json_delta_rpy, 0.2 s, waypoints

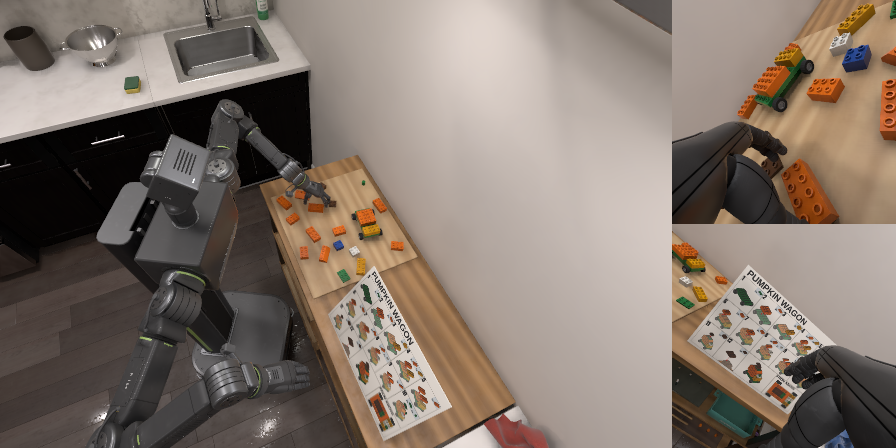R 360 -338 1152, 0 0 -100, 91 42 0, 81, tips 13 -10 103, 18 89 104, 3 90 105, -11 90 102, -24 88 86. L 335 385 871, 0 0 -100, -100 -1 0, 75, tips 13 5 104, 19 -83 106, 6 -84 105, -8 -33 55, -18 -32 50. Base. Camera 480 -497 2068, -4 55 -83, 99 10 2

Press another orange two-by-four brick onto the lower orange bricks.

{"right": {"position": {"x": 0.3, "y": 0.1, "z": -0.1}, "thumb": {"thumb_x": -0.1, "thumb_y": 0.1, "thumb_z": 0.0}}, "left": {"position": {"x": -0.5, "y": -0.5, "z": -18.8}, "grip": 0.87, "thumb": {"thumb_x": 0.0, "thumb_y": -4.5, "thumb_z": 0.0}, "index": {"index_x": 0.0, "index_y": 3.0, "index_z": 0.0}, "middle": {"middle_x": 0.0, "middle_y": 4.5, "middle_z": 0.0}, "little": {"little_x": 0.3, "little_y": 0.0, "little_z": -0.2}}, "base": {"forward": 0.0, "left": -0.1, "turn_left": 0.0}}
